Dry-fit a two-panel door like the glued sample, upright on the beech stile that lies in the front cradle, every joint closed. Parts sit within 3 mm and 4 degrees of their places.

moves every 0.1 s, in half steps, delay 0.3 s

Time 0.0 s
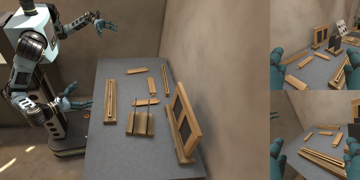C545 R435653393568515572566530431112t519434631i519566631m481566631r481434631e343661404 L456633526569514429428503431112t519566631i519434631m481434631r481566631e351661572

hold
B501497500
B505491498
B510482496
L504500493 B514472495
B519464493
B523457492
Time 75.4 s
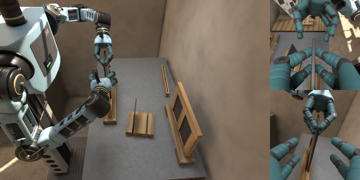C545 R465622395494521598597480510059t519462631i519538631m481538631r481462631e404649323 L463620415507564424400501492000t518505630i519490630m481490630r481506630e414601516

L497518498
L498512499
hold
hold
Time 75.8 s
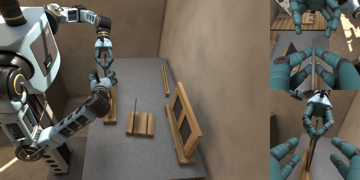C545 R465622395494521598597480510059t519462631i519538631m481538631r481462631e404649323 L463625415507564424400501492000t518505630i519490630m481490630r481506630e413602517

hold
hold
L497510498
L497526498
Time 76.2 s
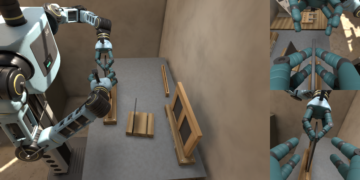C545 R465622395494521598597480510059t519462631i519538631m481538631r481462631e404649323 L463627415507564424400501492000t518505630i519490630m481490630r481506630e413602516

L497550498
L498568499
L497580501
L497586501t500477487i500540467m500540466r500464469
L496588499
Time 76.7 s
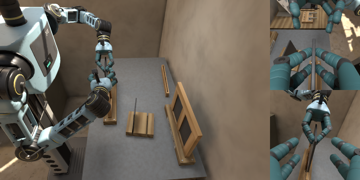C545 R465622395494521598597480510059t519462631i519538631m481538631r481462631e404649323 L463631415507564424400501492000t518505630i519490630m481491630r481506630e412603516

L497588498
L497584498
L498580499
L497574501503500499500
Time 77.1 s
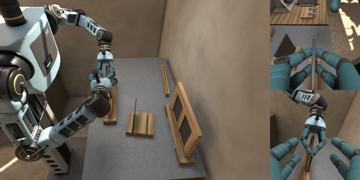C545 R465622395494521598597480510059t519462631i519538631m481538631r481462631e404649323 L463645415506564423400501492000t518506630i519490630m481491630r481506630e410608515

L497568501
L497554501
L497540498
L498526499
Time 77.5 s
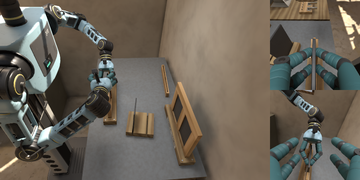C545 R465622395494521598597479510059t519462631i519538631m481538631r481462631e404649323 L463659415506564423400501492000t518506631i519491630m481491630r481506630e409613513

L498516499
hold
hold
hold
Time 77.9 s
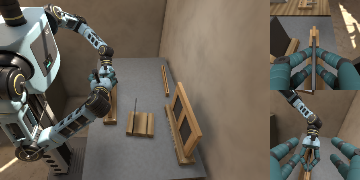C545 R465622395494521598597479510059t519462631i519538631m481538631r481462631e404649323 L463667415506564424400501493000t518506631i519491630m481491630r481506630e408616511

Lt500488494i500523487m500523486r500479487
L498502499t499500500i500499500m500501500r500501500
Lt500502500i500498500m500498500r500502500
Lt500504500i500496500m500496500r500504500
Lt500508500i500494500m500494500r500507500
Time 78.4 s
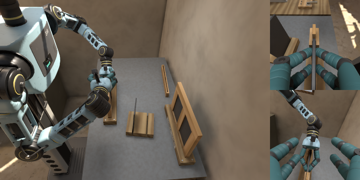C545 R465622395494521598597479510059t519462631i519538631m481538631r481462631e404649323 L463667415507565424400501492000t518506631i519490630m481491630r481507630e408616511

Lt500509500i500493500m500493500r500508500
Lt500505500i500497500m500497500r500505500
Li500501500m500500501
L497496501t500505500i500497500m500496500r500506500
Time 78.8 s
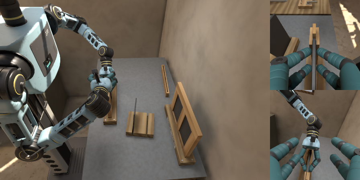C545 R465622395494521598597480510059t519462631i519538631m481538631r481462631e404649323 L463668415507565424400501492008t518511631i519486630m481487631r481511631e408616511

L496490502
L497478505m500496500
L496462509
L499450512t501500500m500500501r500500501
